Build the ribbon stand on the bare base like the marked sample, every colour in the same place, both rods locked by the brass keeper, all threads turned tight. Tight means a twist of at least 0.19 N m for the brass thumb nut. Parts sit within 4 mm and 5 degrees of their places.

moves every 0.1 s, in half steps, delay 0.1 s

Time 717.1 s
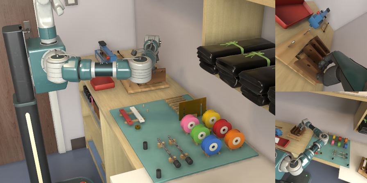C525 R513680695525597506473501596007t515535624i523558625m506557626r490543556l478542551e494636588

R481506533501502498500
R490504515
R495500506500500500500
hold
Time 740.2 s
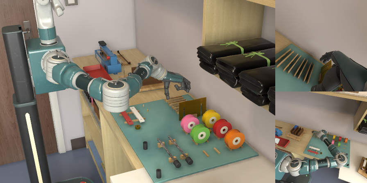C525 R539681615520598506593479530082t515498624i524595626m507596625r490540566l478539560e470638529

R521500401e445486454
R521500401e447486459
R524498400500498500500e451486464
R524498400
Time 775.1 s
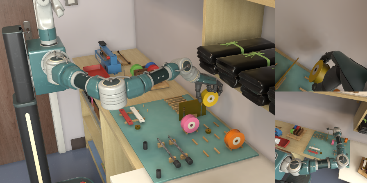C525 R569672588520598507592478532071t515505625i524590625m506591625r490542556l478542551e470634528

R443496590501502494500
R443506590
R442506592502500496500
R443506590503500495500
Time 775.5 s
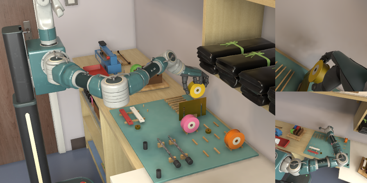C525 R557670609525597507592474531071t515505625i524590625m506591625r490543556l478542551e472633531

R443504590503502495500
R442504592501502494500e533506541
R442504592501500494500e535502549
R443504590503500495500e535504554
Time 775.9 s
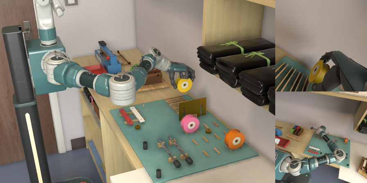C525 R545671629529595508591470529071t515504625i524590625m506591625r490543556l478542551e478635538

R443504590502502496500e537508559
R443504590500502496500e539510574
R442504592501500494500e536512579
R442504592501500494500e533508584
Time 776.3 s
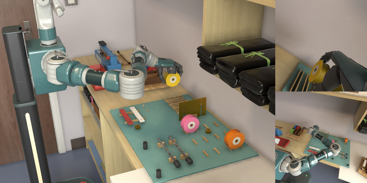C525 R533672648533594509590466528071t515504625i524590625m506591625r490543556l478542551e486636552

R443506590500502496500e531506590
R443504590503502495500e524512593
R443504590503500495500e518512597
R443504590501500494500e513506603
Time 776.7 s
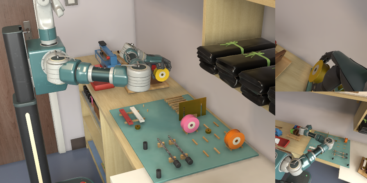C525 R521674668537592510589462527071t515504625i524590625m506591625r490543556l478542551e493638572

R443504590501502494500e506510608
R443504590503502495500e498512605
R443506590502502496500e491508605
R443506590500500496500e483506608
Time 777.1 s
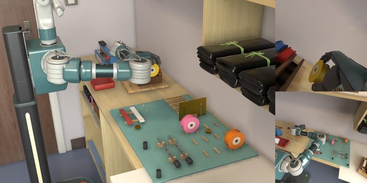C525 R509675688540591511587458525071t515504625i524590625m506591625r490543556l478542551e494640595

R443504590501500494500e478508601
R445504586503500495500e471510597
R450504580503502495500e468506589
R463502560
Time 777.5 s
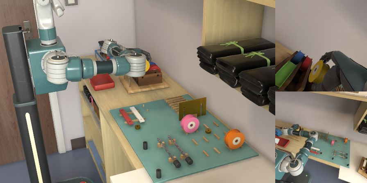C525 R497676707544589511586455524071t515504625i524590625m506591625r490543556l478542551e489642617

R474500538
R486500518501500498500
hold
hold
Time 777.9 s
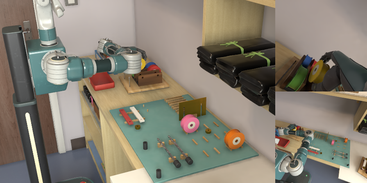C525 R493676715545588511585453523071t515504625i524590625m506591625r490543556l478542551e485642628

hold
hold
R499500497
hold
R499500497
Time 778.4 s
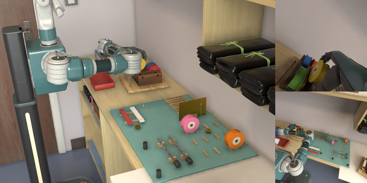C525 R493676714545588511585453523071t515504625i524590625m506591625r490543556l478542551e485642627

hold
hold
hold
R500502500
R499506502
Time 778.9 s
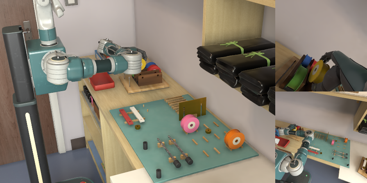C525 R493676714545588511585453523071t515504625i524590625m506591625r490543556l478542551e485642627

R497508501
R497508501
R497510501
R497510501
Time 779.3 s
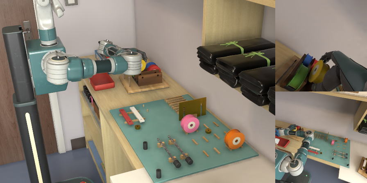C525 R493678714545588511585453523071t515504625i524590625m506591625r490543556l478542551e485643627

R498510499
R498512499
R498512499
R497510501
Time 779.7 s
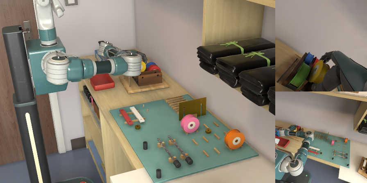C525 R493681714545588511585453523071t515504625i524590625m506591625r490543556l478542551e484645627

R497510501
R498510499
R498510499e496518498
R498510499e496520498
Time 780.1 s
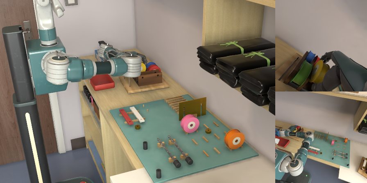C525 R493684714546588511585453523071t515504625i524590625m506591625r490543556l478542551e484647627

R498510499e496520498
R498510499e496520498
R498510499e498510499
R498510499e498508499
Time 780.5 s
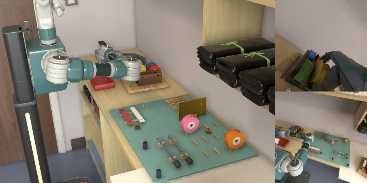C525 R493686714545588511585453523071t515504625i524590625m506591625r490543556l478542551e483651627

R500510500e498510499
R500512500e496516498
R498512499e496518498
R498510499e496518498
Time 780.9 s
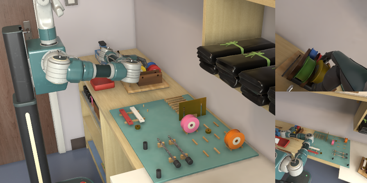C525 R493689714545588511585453523071t515504625i524590625m506591625r490543556l478542551e483653627

R498510499e495522497
R498510499
R497510501
R497508501
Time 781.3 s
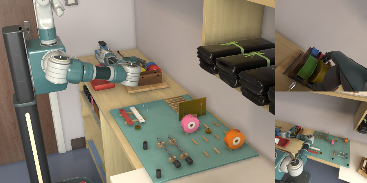C525 R493691714546588511585453523071t515504625i524590625m506591625r490543556l478542551e482657626

R497504501
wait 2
Rt500508500i500496500m500496500
Rt500502500i500499500m500499500
Rt500499500i500501500m500501500
Rt500499500i500502500m500502500
Rt500498500i500502500m500502500
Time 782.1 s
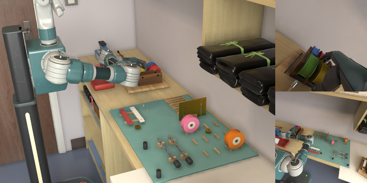C525 R493692714546588511585453523074t515503625i524591625m506592625r490543556l478542551e482658626

Rt500498500i500503500m500503500
Rt500498500
Rr500499501l500500501
R496496498t500499500r500498504l501498503
R488480496t500499500r500499503l501497504
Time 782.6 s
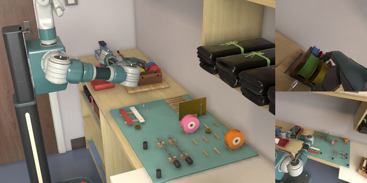C525 R493692714546588511585453523079t515500625i524594625m506595625r490543556l478542551e482658626

R482464491t500498500i500501500m500501500r500499506l500499504
R487458482l500500503
R499462466499500502500l500500503
R518476437498500504500r500500502e530486441
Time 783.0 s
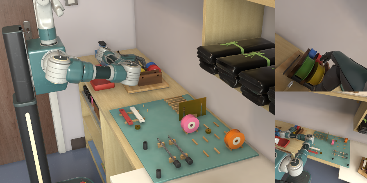C525 R491686712546588511585453524082t515498624i524595625m506595625r490541562l478540556e483656625

R534490412498500504500r500500502e536492411
R540496399498498504500r500500502l501500501e533496396
R540498399498498504500l501500501e527494390
R539498401498500504500r500499501e519494387
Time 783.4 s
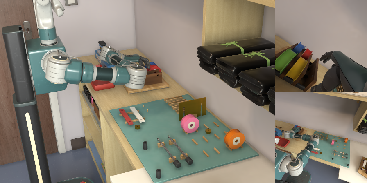C525 R497683695543590511586456525082t515498624i524595625m506595625r490541565l478540558e490654608

R538498403498500504500e511494385
R538498403498500504500e502490385
R538498403497500505500e494486383
R538498403497498505500e485484380
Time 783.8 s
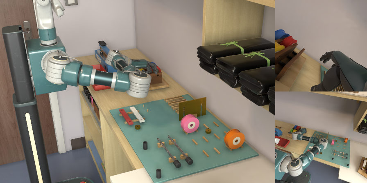C525 R506682673541591510587458525082t515498624i524595625m506595625r490540566l479540559e492652584

R538496403e476482380
R538496403498500504500e467482384
R538498403500500504500e456480383
R538498403500498504500e447478392
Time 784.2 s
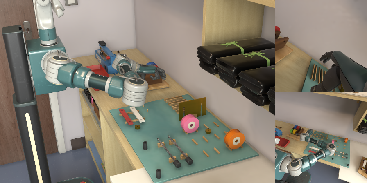C525 R515682652537592510588462527082t515498624i524595625m506595625r490540566l479540559e487648558

R538496403498498504500e442476399
R538496403498500504500e437476408
R538496403498500504500e434474417
R538498403498498504500
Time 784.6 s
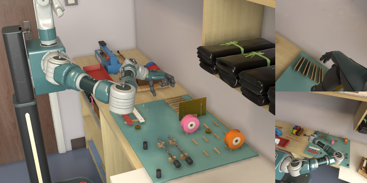C525 R524682630534593509589465528082t515498624i524595625m506595625r490540566l479540559e475643535

R540498404498498504500
R540498404498500504500
R540496404498500504500
R542498405500500504500
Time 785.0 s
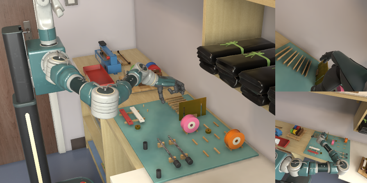C525 R533681608531595509590467529082t515498624i524595625m506595625r490540566l479540559e461639521

R548498405500500504500
R552498410498498504500
R558496413498498504500
R563496415498500504500
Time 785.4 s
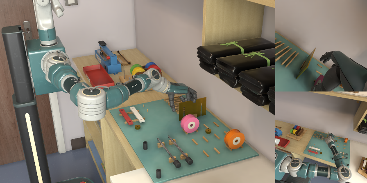C525 R543681587528596508591471530082t515498624i524595625m506595625r490540566l479540559e452636515

R566496419498500504500
R570498423498498504500
R573498427498498504500e532496516
R575496428498498504500
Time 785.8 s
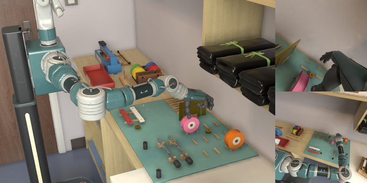C525 R558681569525597508592474531082t515498624i524595625m506595625r490540566l479540559e453636515

R575494428498500504500
R573498427498500504500
R572502429496498503500
R564518436
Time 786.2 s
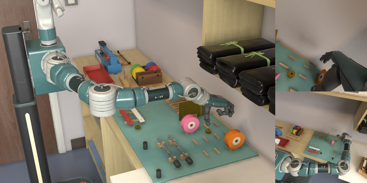C525 R575680552521597508592477531082t515498624i524595625m506595625r490540566l479540559e463636522

R550532449497500501500
R526538471
R505534489
R496520498
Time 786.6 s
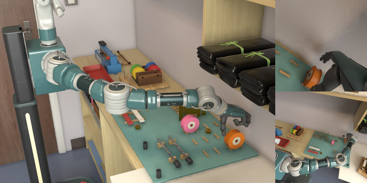C525 R586687542519598507592480532082t515498624i524595625m506595625r490540566l479540559e473640532

hold
R496498503500500500500
hold
hold
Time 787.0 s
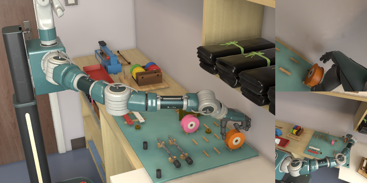C525 R586690541520598506592479532082t515498624i524595625m506595625r490540566l479540559e473642533

hold
hold
R494496504
R494494504
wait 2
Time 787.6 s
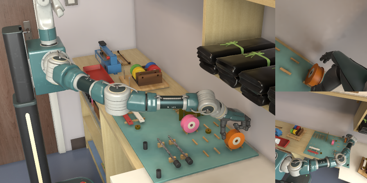C525 R586689541520598506592479532082t515498624i524595625m506595625r490540566l479540559e473641532

hold
R496514503
R496532503
R496536503
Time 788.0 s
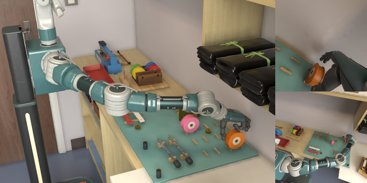C525 R586692541520598506592479532082t515498624i524595625m506595625r490540566l479540559e473642533

R495528502501502498500
R495514502
R495502502500500500500
hold
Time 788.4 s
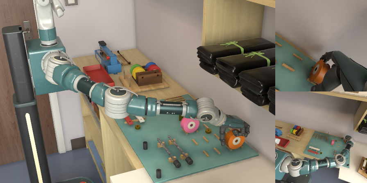C525 R586697541520598506593479531082t515498624i524595625m506595625r490540566l479540559e473645533

Rt500502500i499497500m500497500
Rt500505500i499495500m500495500
Ri500495500m500495500
Rt500504500i500499500m500499500
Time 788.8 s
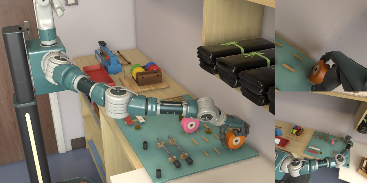C525 R586697541520598507592479532076t515502625i523592625m506593625r490540566l479540559e473645533

Rt500504500m500501500
Rt500504500i500501500
Rt500502500i500497500m500498500
Rt500505501i500494501m500494500r500500499l500500499
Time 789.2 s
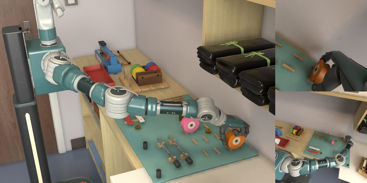C525 R586697541520598506593479532073t515505624i524593625m506593625r490540566l479540559e473645533

Rt500509501i500492501m500492500r500500497l500500497
Rt500510500l501500497
Rr500500497
Rr500500497l501501498
Rl500500498
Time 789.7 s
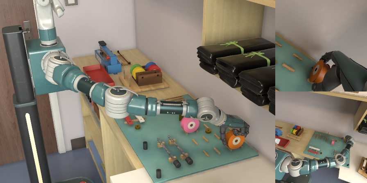C525 R586697541520598507592479532071t515505625i524591626m506591626r490540562l479540556e473645533

Rr500500497l500500498
Rr500501497l500500498
R497494501
R497478501t501510500r500501498l500501498
R496456503
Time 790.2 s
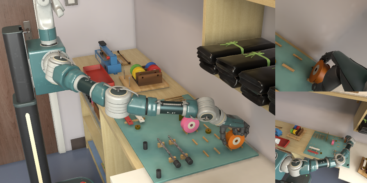C525 R586696541520598506593479532071t515505625i524591626m506591626r490541558l479540553e473645533

R494430504
R488416505i499494500m500495499r500501499l500501499e496464489
R470420519
R448436532
